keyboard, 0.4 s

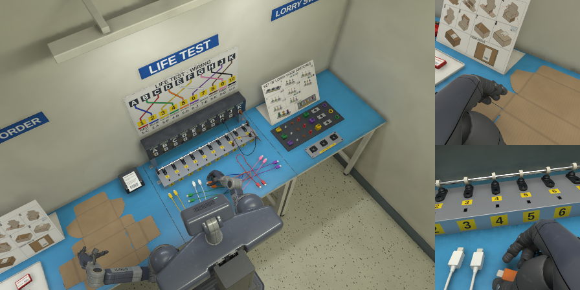R -139 1828 916, -64 77 -8, -12 0 99, 13, tips 15 27 125, 15 66 125, 6 44 74, -10 40 66, -21 39 59. L -696 1675 464, 10 77 63, 99 0 -15, 96, tips 15 12 123, 21 -106 124, 4 -106 125, -13 -107 122, -28 -104 102. Base. Camera 1855, -4 84 54, 100 5 0

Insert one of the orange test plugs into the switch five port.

R> d3 f12 s1 x1
